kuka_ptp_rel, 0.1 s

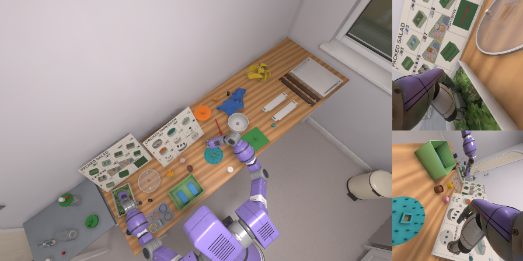R joints 53 45 -4 91 76 -79 -82, 569 -327 187, 58 -10 -81, 17 98 0, 32, tips 16 14 124, 15 79 126, 6 44 74, -10 40 66. L joints 68 33 -35 53 23 -48 -9, 672 421 30, 10 49 -87, -98 19 0, 24, tips 15 -19 124, 15 -74 126, 6 -43 74, -10 -40 66. Torso joints 480. Base. Camera 202 -55 1471, 36 -17 -92, -61 -79 -9

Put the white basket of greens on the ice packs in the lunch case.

L: GRIP(7.5)
L: SET_thumb({thumb_x 0.1, thumb_y -6.0, thumb_z -0.9})
L: SET_index({index_x 0.0, index_y 9.2, index_z -0.8})
L: SET_middle({middle_x -0.5, middle_y 0.0, middle_z -1.0})
